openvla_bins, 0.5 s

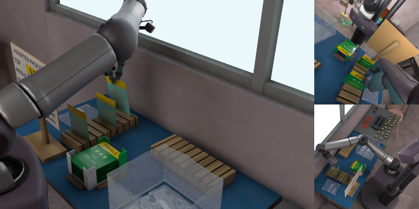R -136 -81 1223, 4 87 49, -73 36 -58, 0, tips 15 39 124, 16 54 126, 6 45 64, -10 42 58, -22 41 52. Base. Camera 707, 1 -88 -48

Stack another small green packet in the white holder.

136 133 104 115 197 149 0 128 128 128 128 128 128 128 128 128 128 128 128 128 128 128 128 128 128
